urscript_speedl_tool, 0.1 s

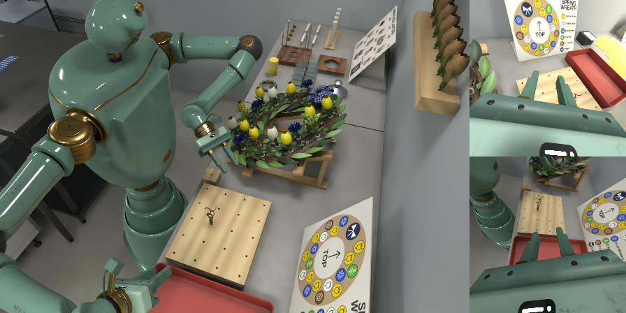R -183 717 285, 40 57 72, 90 -39 -20, 34. L -26 770 649, 56 44 -70, -78 0 -63, 35. Base. Camera 971, -1 75 67, 100 1 0

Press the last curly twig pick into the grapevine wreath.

speedl(in_tool([0.000, 0.000, 0.000, 0.00, 0.00, 0.00]), a=5) # right
rq_move(177) # right
speedl(in_tool([-0.117, 0.119, 0.011, -0.48, -0.27, 0.28]), a=5) # left
rq_move(173) # left
set_base([0.000, 0.000, 0.00])
